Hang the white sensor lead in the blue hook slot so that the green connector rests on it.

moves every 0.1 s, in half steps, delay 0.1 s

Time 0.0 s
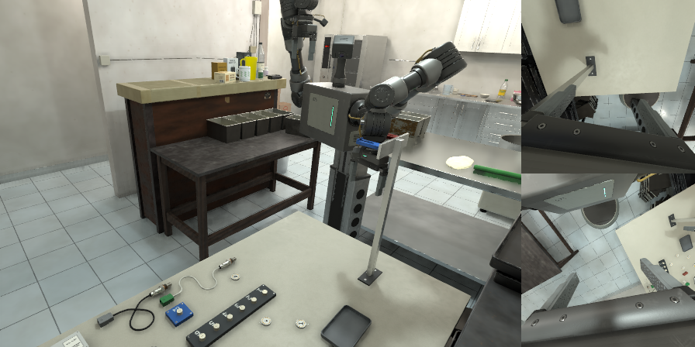C523 R544519595500600500548500412110e535485662 L592613485500600500452500588110e644513507

hold
L497500503
L492500508
L481500520
L469498532
L457498546
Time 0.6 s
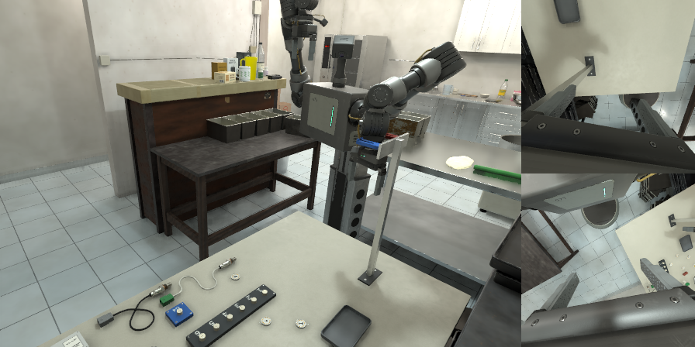C523 R544519595500600500548500412110e535485662 L591613486500600500452500588110e643513507

L444500558
L432500569
L424500576e434496494
L424500576e436506487
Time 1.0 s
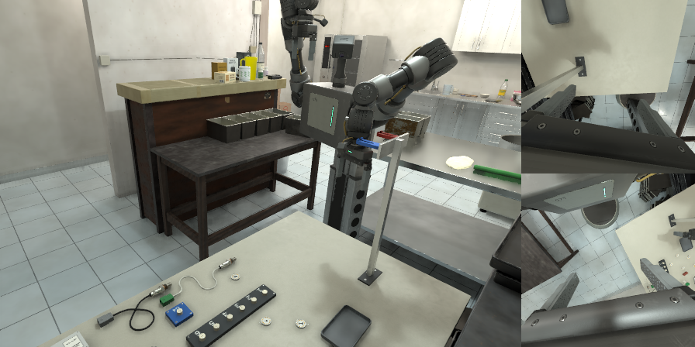C523 R544519595500600500548500412110e535485662 L581613496500600500452500588110e634510507

L432500569e443518481
L447500555e454518484
L463500538e468516488
L479500521e481510493
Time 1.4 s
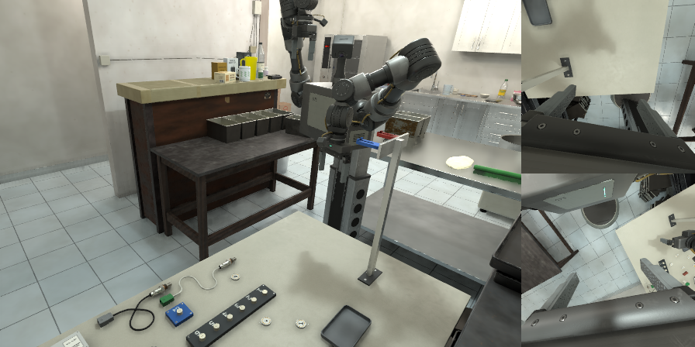C523 R543519595500600500548500412110e535485662 L568613509500600500452500588110e623512504

hold
L499500502
L501500502
hold
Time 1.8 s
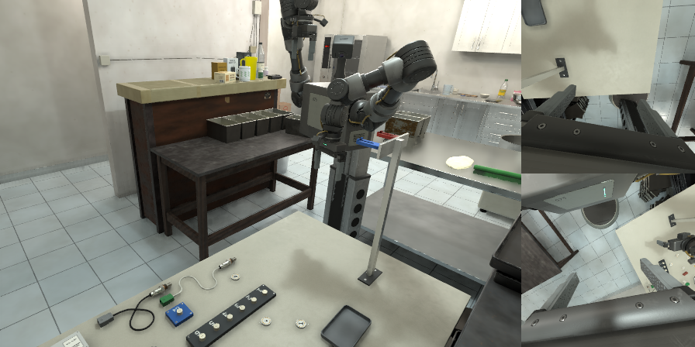C523 R544519595500600500548500412110e535485662 L566613512500600500452500588110e620513504

B500500499
B500500494
B500500484
B500500472
R497500505 L497500503 B500500462
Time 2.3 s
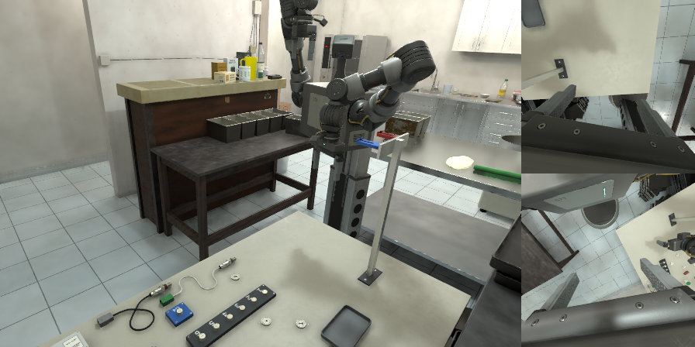C523 R543519596500600500546500411110e536485663 L563613512500600500453500588110e618513503

B500500452
L495498504 B500500443
B500500434
B500500428
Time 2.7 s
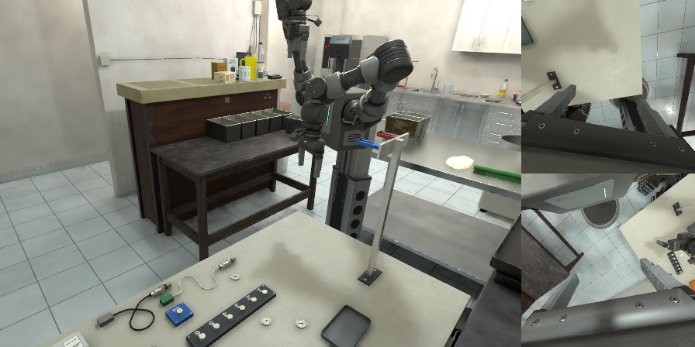C523 R537519605500600500535500406110e539485672 L546613519500600500465500594110e599513503

R499500503 B500500422
L498500501 B500500418
B500500417
B500500415
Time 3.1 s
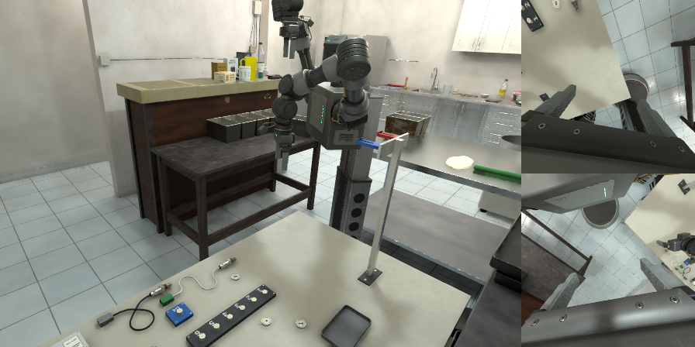C523 R530519621500600500514500401110e547485686 L521613535500600500486500599110e569513508

B500500415
B500500418
B500500422
B500500427
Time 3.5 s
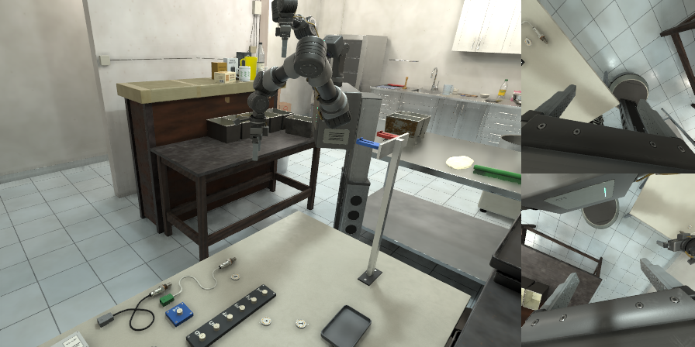C523 R527519640500600500490500401110e558485699 L497613559500600500510500599110e538513521

B500500431
B500500441
L501500498 B500500450
L502500496 B500500460
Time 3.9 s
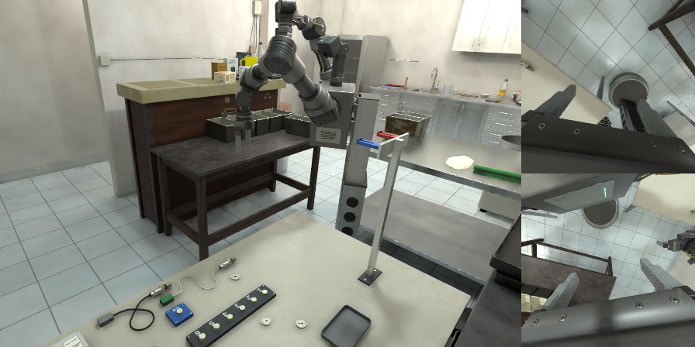C523 R528519656500600500470500404110e570485707 L483613582500600500529500596110e515513537

B500500470
R500498496 B500500480
L501500498
R500500496 L502500496 B504500502
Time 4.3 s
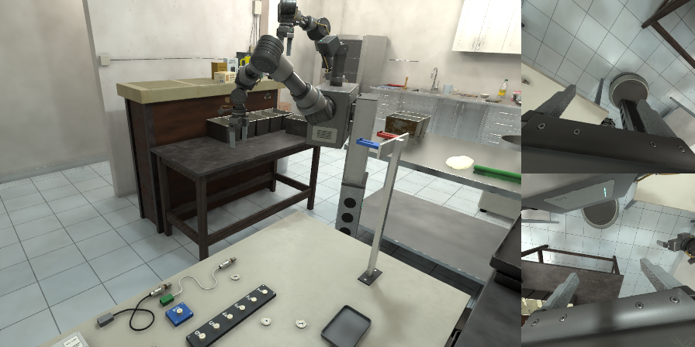C523 R530519663500600500462500408110e576485710 L478613593500600500538500592110e506513545

B510500512
B517500521
B525501530
L496502500 B532501537
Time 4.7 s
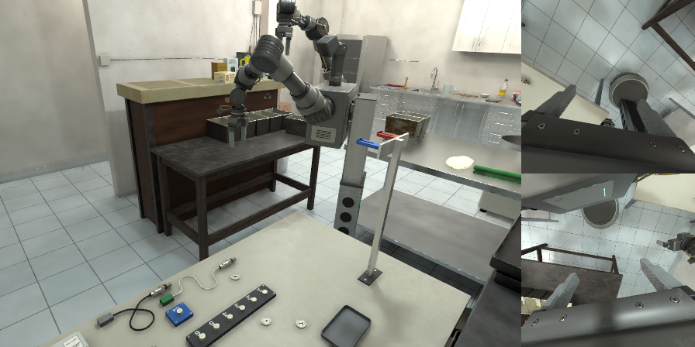C523 R527518661500600500464500407110e571485711 L477612590500600500536500593110e505513544

B539502544
B545502551
B550503558
B556503564
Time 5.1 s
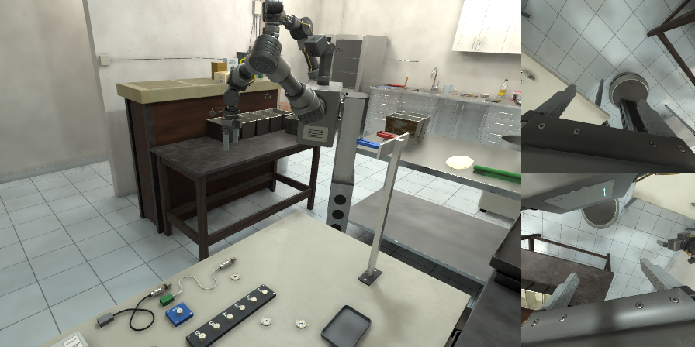C523 R510519657500600500476500403110e549485711 L470613580500600500524500597110e504513537

B562504570
L497502498 B566504575
L497502497 B569505579
B573506583
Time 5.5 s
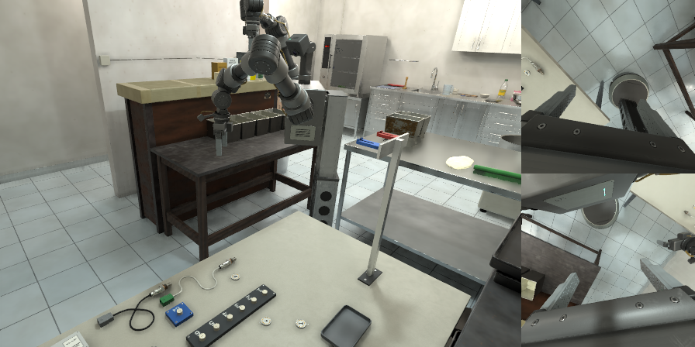C523 R486519645500600500495500400110e514485706 L461613562500600500505500600110e504513526

R500500494 B575506585
B577506587
B576506586
B577507588
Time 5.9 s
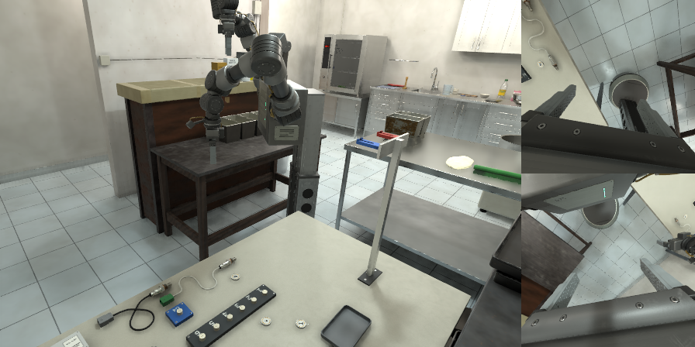C523 R460519624500600500519500402110e472485690 L456613538500600500481500598110e506513513

B576507587
B575506584
L504500498 B574506582
B571506580
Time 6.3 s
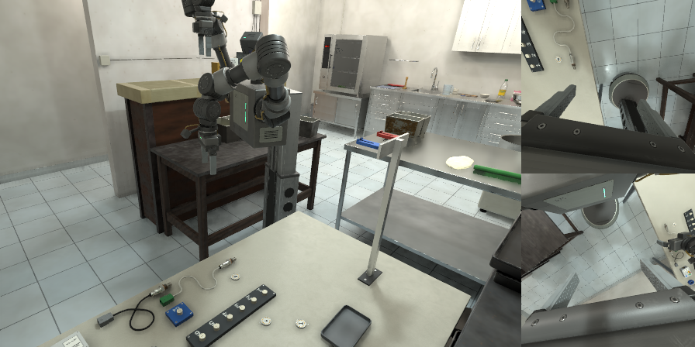C523 R439519597500600500543500410110e435485663 L457613512500600500457500590110e511513501

B567505576
B563505570
B557504564
B553504560
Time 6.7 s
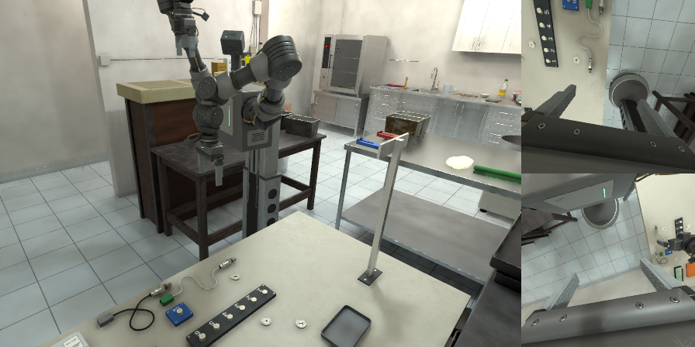C523 R426519568500600500562500421110e408485633 L462613490500600500438500579110e518513491

L502498502 B546503551
B540503545
B534502536
L500498504 B526502527
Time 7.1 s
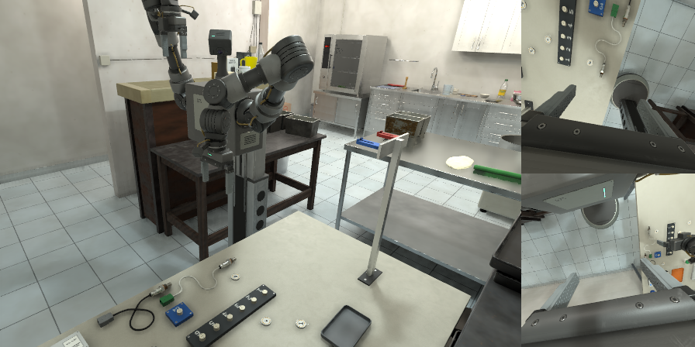C523 R422519547500600500574500432110e393485607 L470613475500600500426500568110e525513485

R502498506 L500498504 B519501518
B512501511
L500498504 B505501505
B501501507
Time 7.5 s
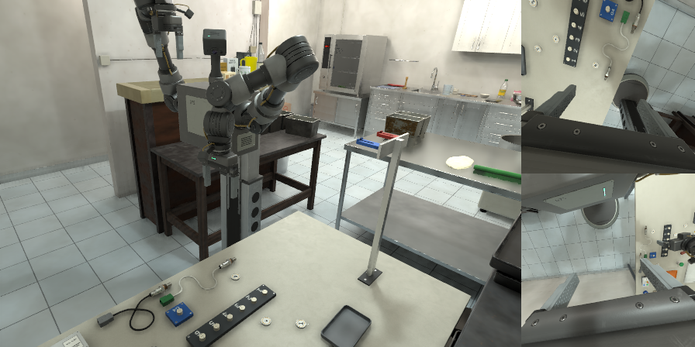C523 R421519538500600500578500437110e388485596 L473613469500600500422500563110e527513483

B500501515
L502498502 B500501526
L504500499 B500501534
B501501542
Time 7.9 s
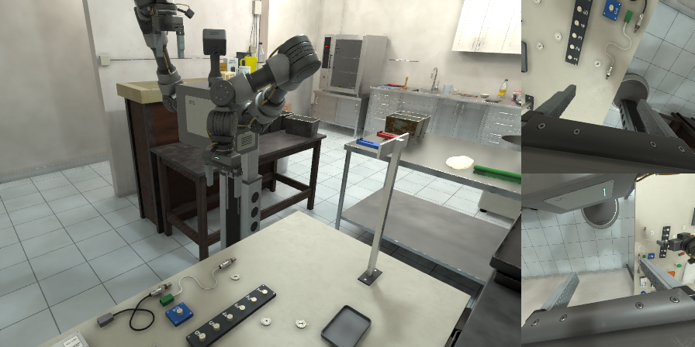C523 R422519537500600500580500440110e388485594 L477613470500600500420500560110e530513485

B502501549
B502501556
L500500502 B503501563
R502500501 L501500502 B503501569
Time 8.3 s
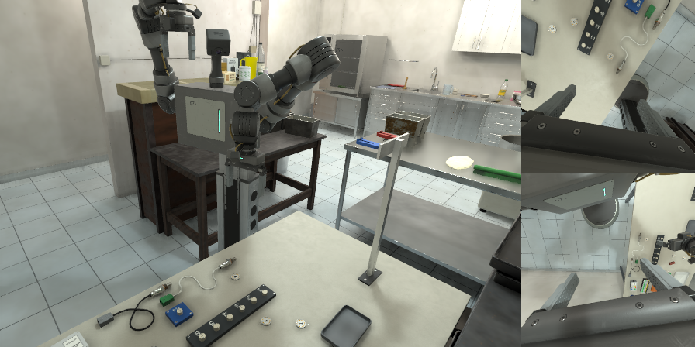C523 R432519531500600500587500451110e390485584 L495613472500600500413500549110e546513495

B503501574
B502501578
B502501582
L501498503 B503501586
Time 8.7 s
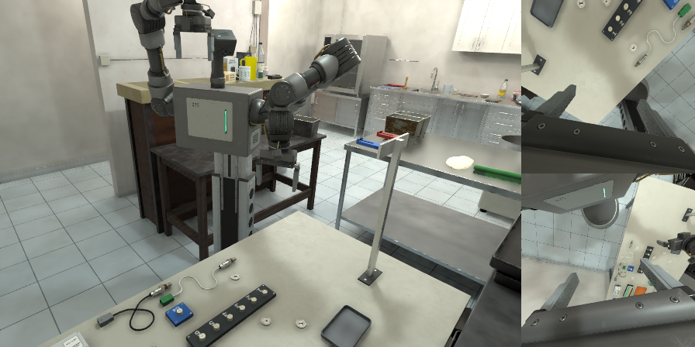C523 R448519526500600500595500470110e396485568 L521613481500600500405500530110e567513513

B503502587
B503502588
B502502587
B502502586
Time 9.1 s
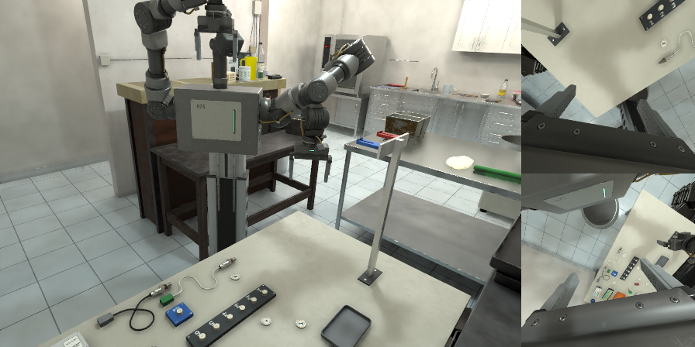C523 R467519524500600500600500494110e406485552 L550613499500600500400500506110e585513541

B502502583
B502502580
B502502575
B502502571
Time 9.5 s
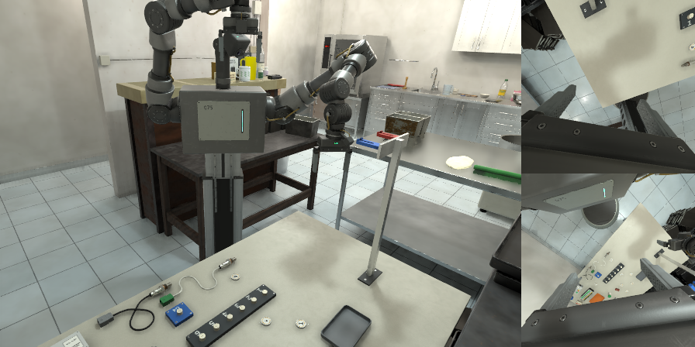C523 R486519527500600500598500518110e420485540 L572613522500600500402500482110e597513572

B501502564
L499500498 B501502558
B500502551
B500502543
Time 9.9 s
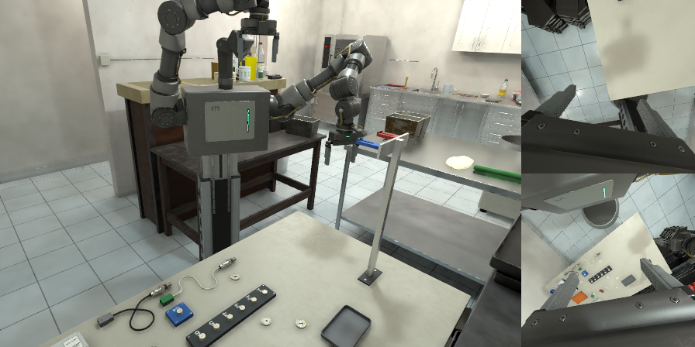C523 R500519532500600500593500536110e433485532 L585613543500600500407500463110e600513597

L497500499 B500502535
B500502527
R497500497 L497500497 B499502517
B498502508
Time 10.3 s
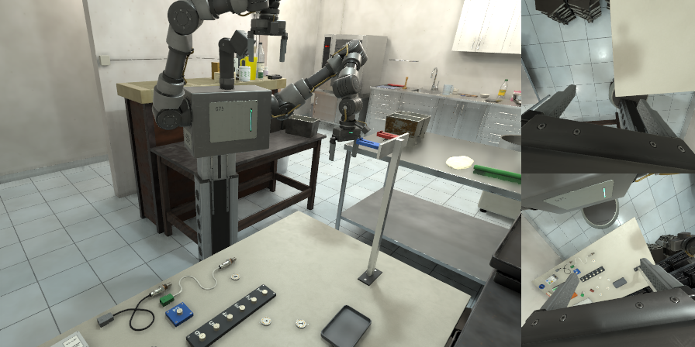C523 R507519536500600500589500546110e440485529 L591613556500600500411500454110e600513611

L497498497
hold
hold
hold
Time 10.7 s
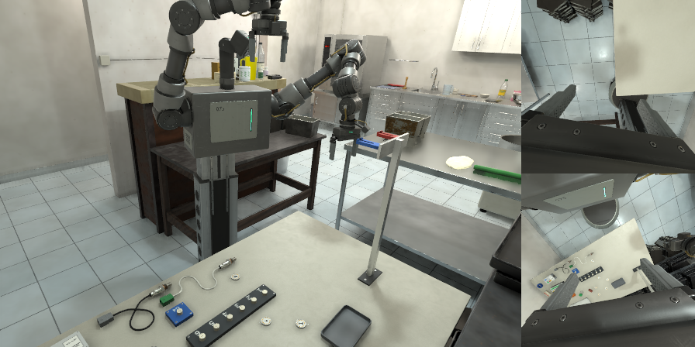C523 R507519536500600500588500547110e441485529 L591613558500600500412500453110e600513612

hold
hold
hold
B500500500 E499500
E485500
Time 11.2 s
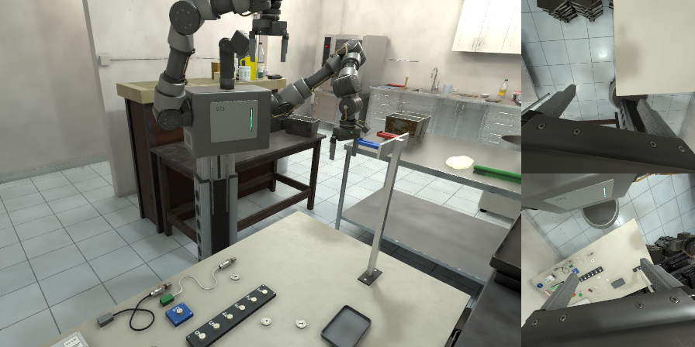C523 R507519536500600500588500547110e441485529 L591613558500600500412500453110e599513613

E459501
E424502
E391502
E368503
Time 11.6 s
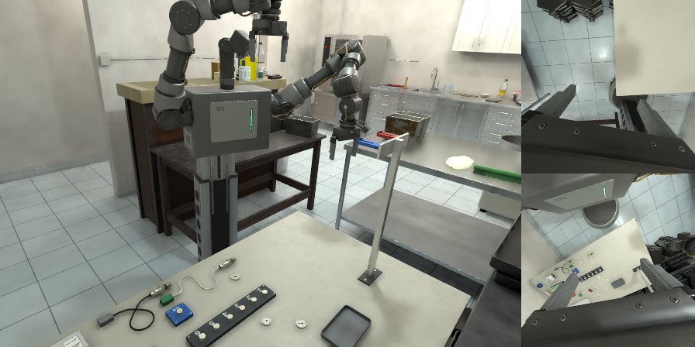C523 R507519536500600500588500547110e441485529 L591613558500600500412500453110e600513613

E359503
E364503
E384502
E417501
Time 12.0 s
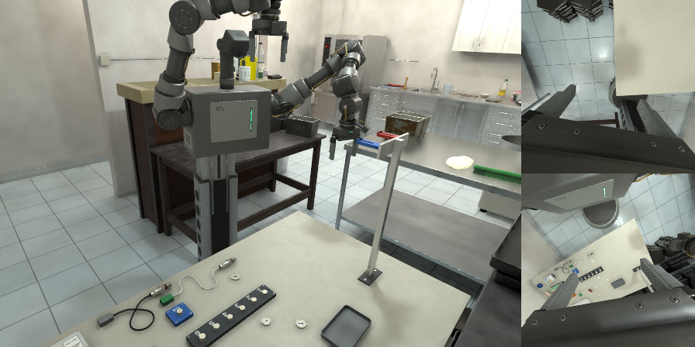C523 R507519536500600500588500547110e441485529 L591613558500600500412500453110e600513613

hold
hold
hold
hold
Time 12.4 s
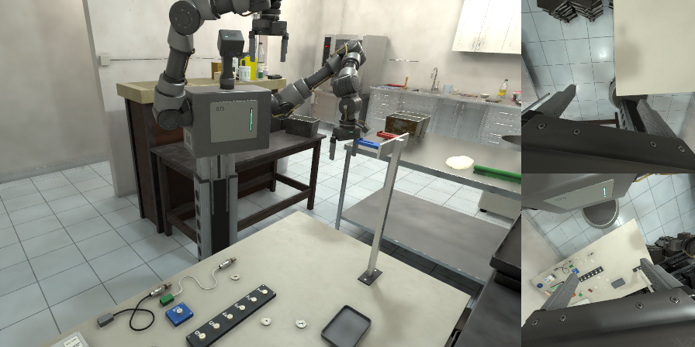C523 R507519536500600500588500547110e441485529 L591613558500600500412500453110e599513613

hold
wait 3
R501502498504506499500
R503504491513516500500
R508508482523528499500
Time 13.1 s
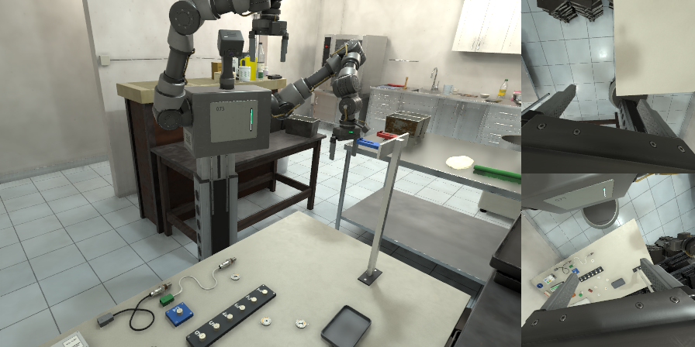C523 R507519536500600500588500547110e441485529 L591613558500600500412500453110e599513613

R512512470535542501500
R518516459546556502500
R524522445556570504500
R534528429563582508500
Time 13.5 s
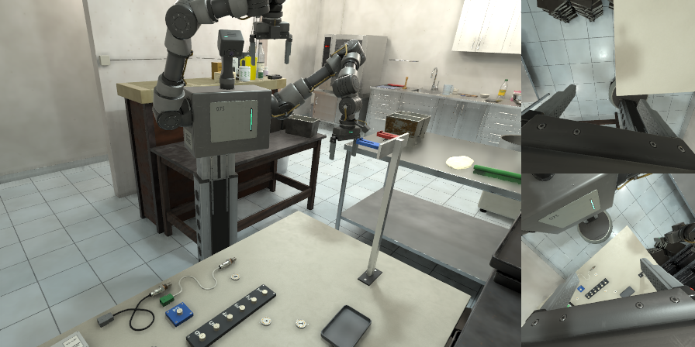C523 R510521532502598520597494523110e440489518 L591613558500600500412500453110e600513613

R541538408569594514500e470558387
R546552385575604522500e464574379
R549576358578614532500e456588376
R545606332581622541500
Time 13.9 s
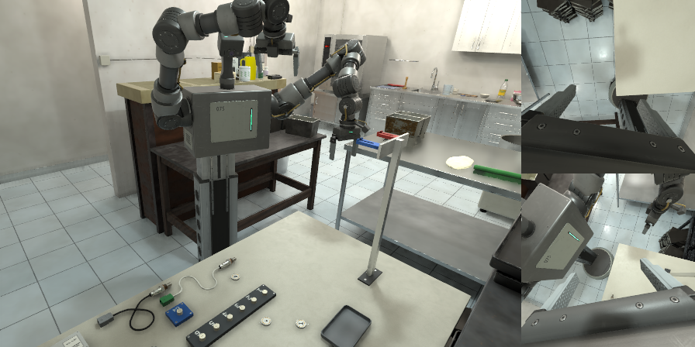C523 R517527516517582555593506464110e435499497 L591613558500600500412500453110e600513613

R531644310582628552500
R509688299583630561500
R479734295582630571500e426646400
R442774306579628581500e421652415
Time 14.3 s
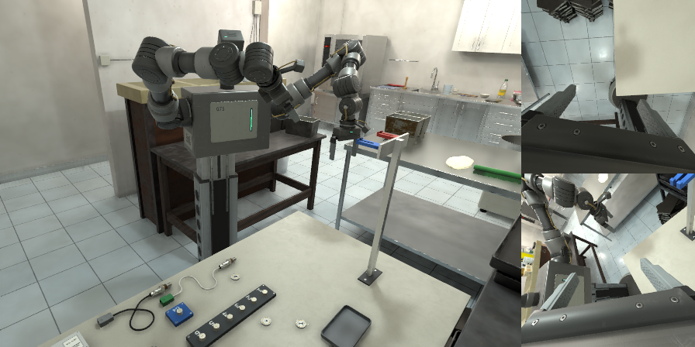C523 R524552483546558567533559427110e426521475 L591613558500600500412500453110e600513613

R403792327571624586500e416646436
R373788349560618585500e420632457
R351764365547612581500e425618473
R333732380536604577500e429602485
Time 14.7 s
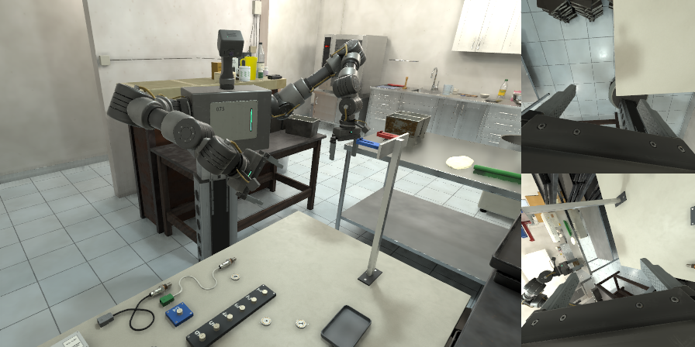C523 R509604449564559549447580473110e411549461 L591613558500600500412500453110e600513613

R321700399526592574500e439584493
R311674421523584571500e446570499
R310648444521574566500e451560501
R318622470517562558500e452552505
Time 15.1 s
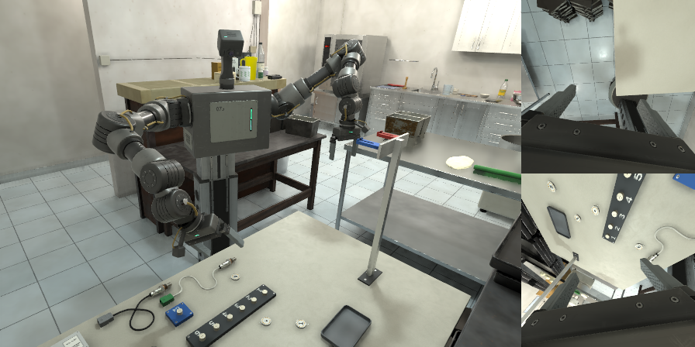C523 R477644429553581526417545532110e399566459 L591613558500600500412500453110e600513613

R331600489516552554500e462546506
R356576501512542546500e468536506
R386554507511532537500e479528506
R417536509506522527500
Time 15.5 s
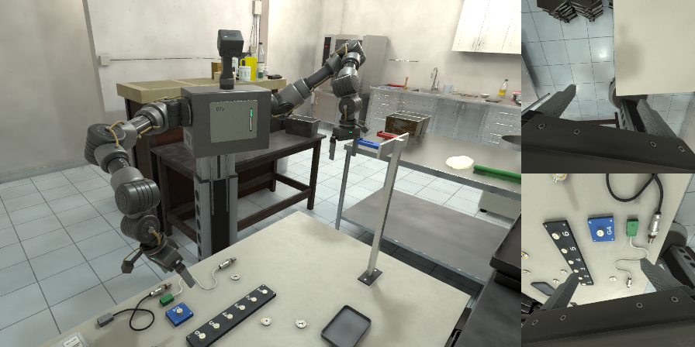C523 R445664426531593520425512565110e391575461 L591613558500600500412500453110e600513613

R452518505503512516500
R480506502502504507500
hold
hold
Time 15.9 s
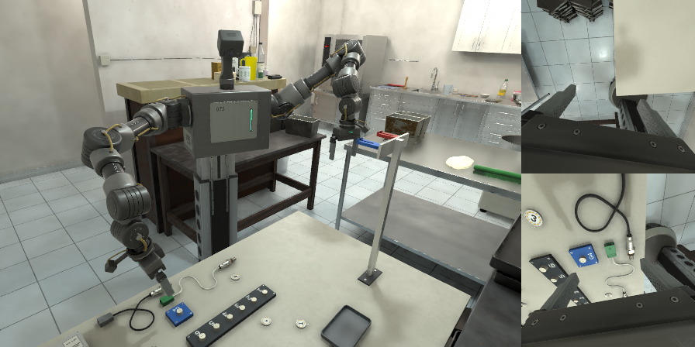C523 R434669427522596520431500572110e388578461 L591613558500600500412500453110e599513613

hold
R500500500500500500460
R499506502500500500460
R499516502500500500460
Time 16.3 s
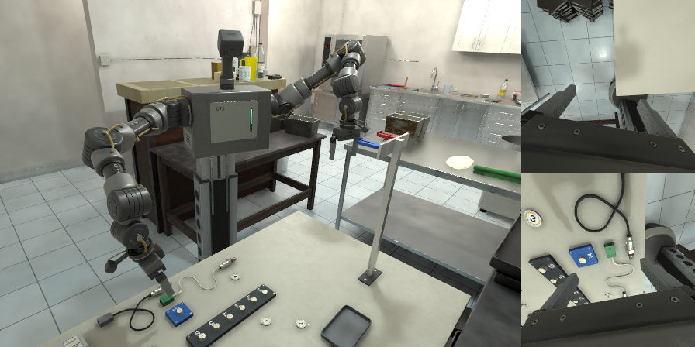C523 R434669427521595521431500572110e389578461 L591613558500600500412500453110e599513613

R499530504500500500460
R499542504500500500461
R498550506
R498550506498500499500
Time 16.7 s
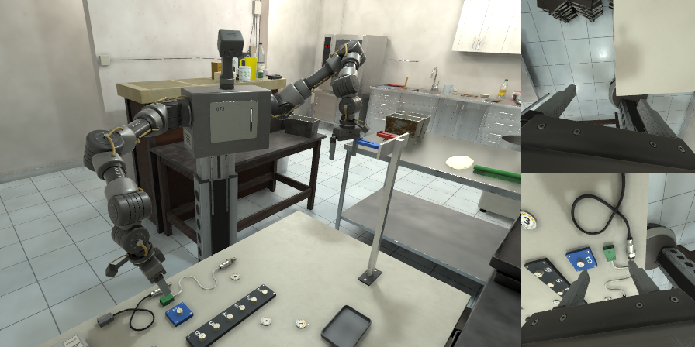C523 R434674427521595521431500572063e390581461 L591613558500600500412500453110e599513613

R499548508
R501544509
R504540508
R504536506
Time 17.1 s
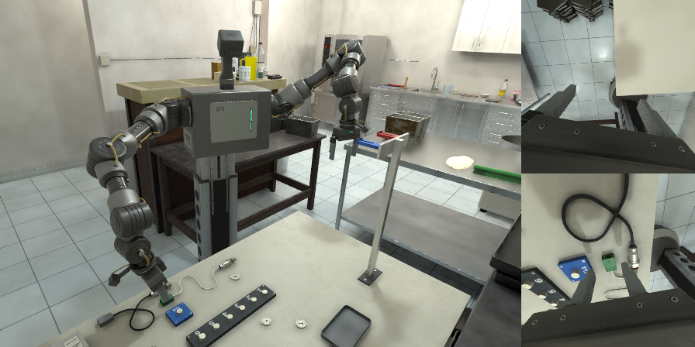C523 R434683429522596520431500572047e391586462 L591613558500600500412500453110e599513613

R505530504
R504526506
R504518506
R503512503
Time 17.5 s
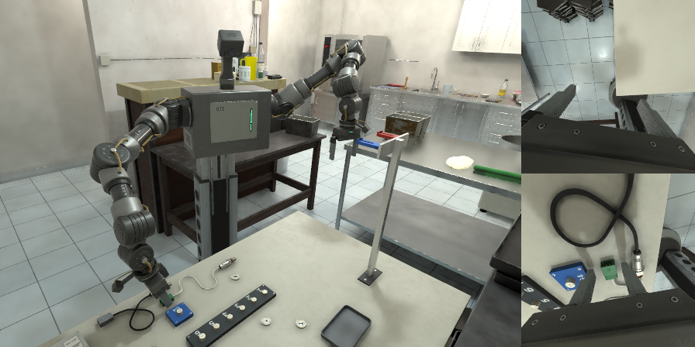C523 R434689430521596520431500572047e392590462 L591613558500600500412500453110e599513613

hold
hold
R500500500
hold
hold
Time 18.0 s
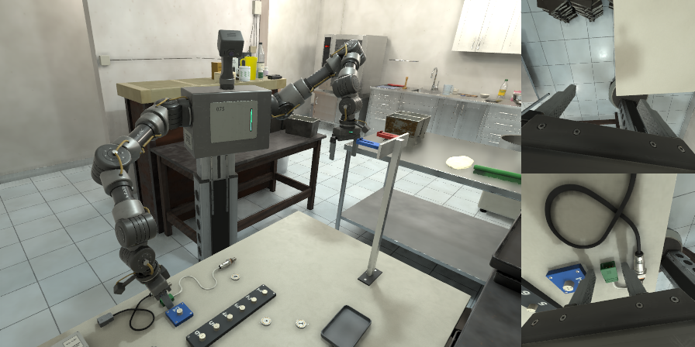C523 R435691430522596520431500572047e393591462 L591613558500600500412500453110e599513613

R500500500500500500460
R500500500500500500460
R499500502500500500460
R499500502500500500460
R500500500500500500470
hold
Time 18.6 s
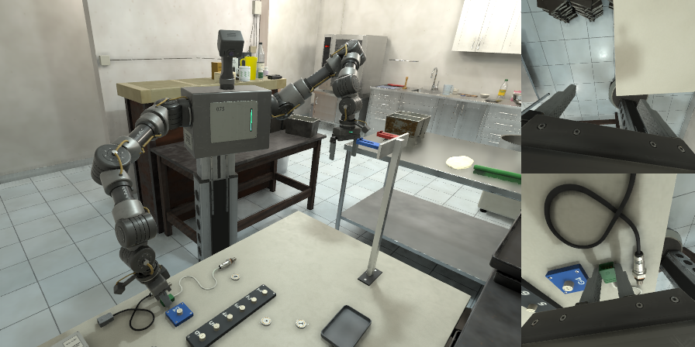C523 R435691430522596520431500572024e393591462 L591613558500600500412500453110e599513613

R500492500
R500480500
R502456501500498500500
R505430504498494499500
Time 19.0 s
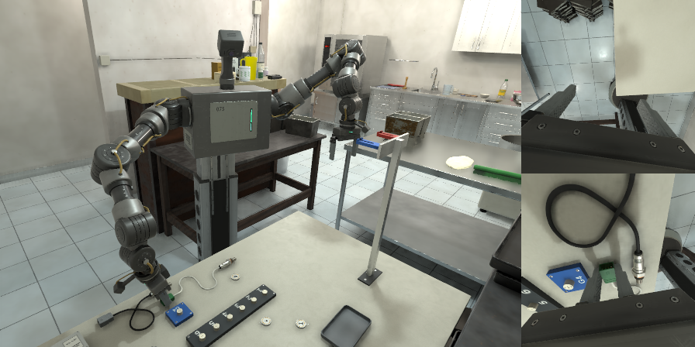C523 R435690430521596520431500572024e392590462 L591613558500600500412500453110e599513613

R517404514497486497500
R530390531496476494500
R550388548494468494500
R566394562494464494500e491440497
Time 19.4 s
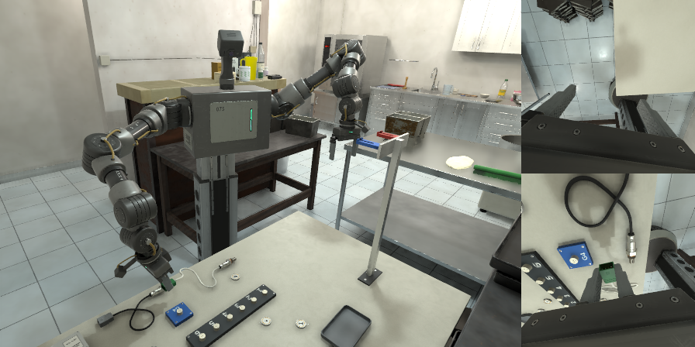C523 R437674432521596520426503567024e387581462 L591613558500600500412500453110e599513613

R574402569494462494500e505446497
R579406574494462492500e510450495
R579408574494462492500e519450494
R579408574494462492500
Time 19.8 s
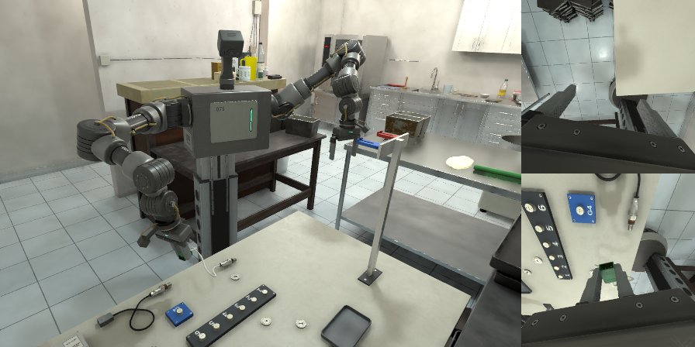C523 R450655444521596519412510547024e386571462 L591613558500600500412500453110e599513613

R581406575492462491500
R581408575492462491500e545432498
R579406574487464487500e535426503
R576402571482468479500
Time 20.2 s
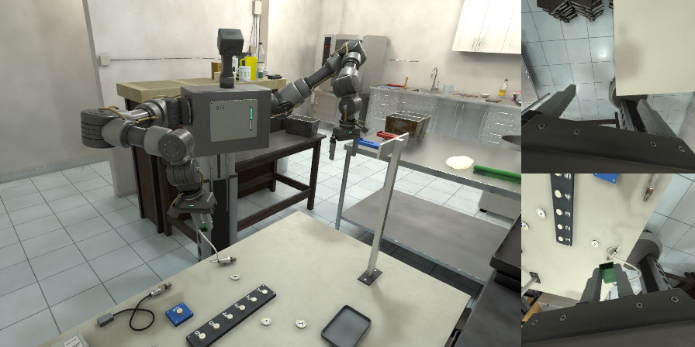C523 R465638458521596519404517524024e392561461 L591613558500600500412500452110e600512612

R569396567475472473500
R560388560472474470500
R550386548471474472500
R539386536473476474500
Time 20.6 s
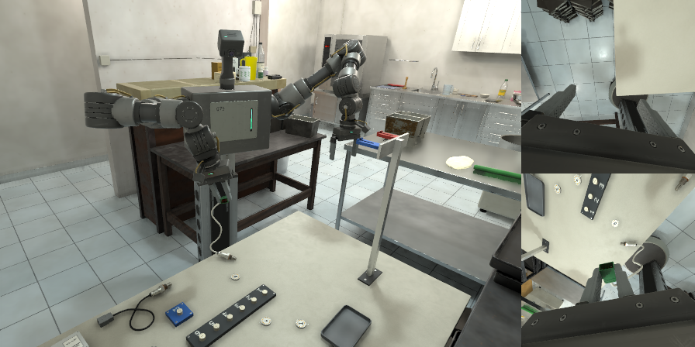C523 R478619471532594510405533501024e394549463 L591613558500600500412500453110e599513613

R527392526474478477500e482446522
R518400516475482479500e477448524
R510408509477484482500
R505416504478486484500
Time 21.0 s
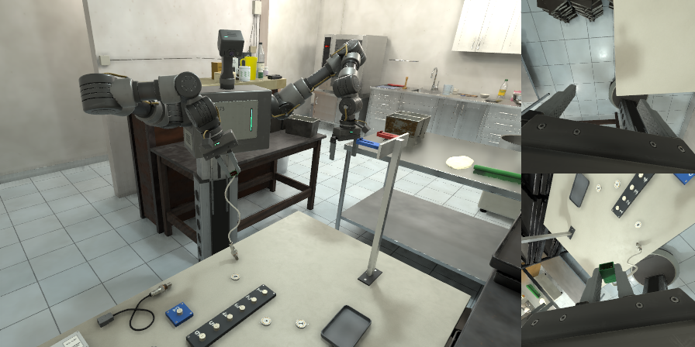C523 R484598477546589499413545481024e391539467 L591613558500600500412500453110e599513613

R510420501477486486500
R521420501477486486500
R539422504475486487500
R561424507471486486500
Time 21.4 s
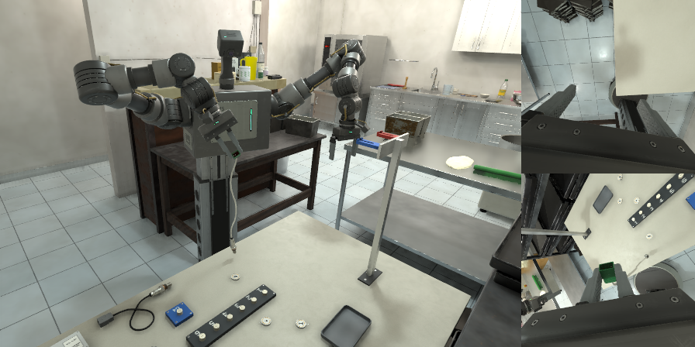C523 R486583477555583491420549466024e388532470 L591613558500600500412500453110e599513613

R585436511467484485500e560456509
R612448512462482481500
R630466513458482482500
R640480515456482481500
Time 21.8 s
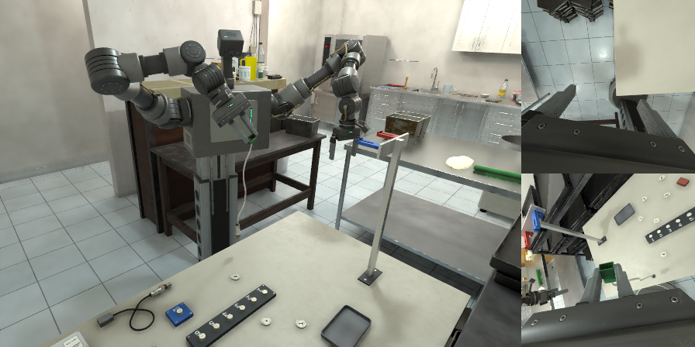C523 R500571479564575481429548448024e398525472 L591613558500600500412500453110e599513613

R642488515453484482500
R644492516453486484500
R642492517450488486500
R644492518450488486500
